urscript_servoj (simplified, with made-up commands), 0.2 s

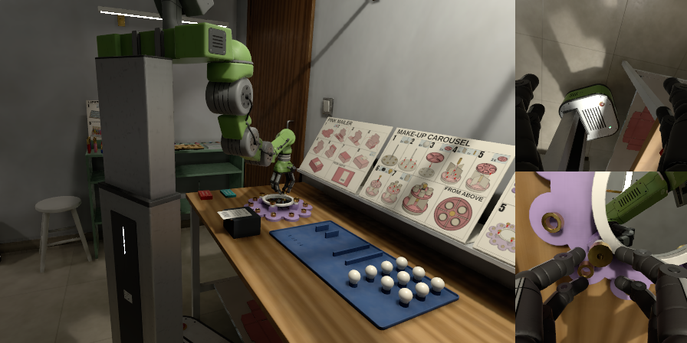R joints -13 28 27 45 137 124 -9, 613 -74 65, 0 0 -100, -93 37 0, 30, tips 19 -24 147, 18 23 147, -18 23 147, -18 -23 146. L joints 63 -17 80 52 116 152 -144, 269 564 150, 0 0 -100, 95 -31 0, 126, tips 18 74 147, 18 -74 147, -18 -74 147, -18 74 147. Torso joints 709. Base. Camera -663 -861 539, 78 57 -25, 60 -80 4
right: servoj([-0.2259, 0.4934, 0.4656, 0.7884, 2.3838, 2.1690, -0.1560])
right: rq_move(194)
right: set_thumb([0.019, -0.024, 0.147])
right: set_index([0.018, 0.023, 0.147])
right: set_middle([-0.018, 0.023, 0.147])
right: set_ring([-0.018, -0.023, 0.146])
left: servoj([1.0959, -0.2947, 1.3932, 0.9001, 2.0312, 2.6535, -2.5213])
left: rq_move(0)
left: set_thumb([0.018, 0.074, 0.147])
left: set_index([0.018, -0.074, 0.147])
left: set_middle([-0.018, -0.074, 0.147])
left: set_ring([-0.018, 0.074, 0.147])
set_torso([0.709])
set_base([0.000, 0.000, 0.0000])

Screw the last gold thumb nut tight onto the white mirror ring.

right: servoj([-0.2309, 0.4338, 0.5514, 0.7637, 2.3815, 2.1727, -0.6503])
right: rq_move(193)
right: set_index([0.018, 0.024, 0.147])
set_base([0.000, 0.000, -0.0003])
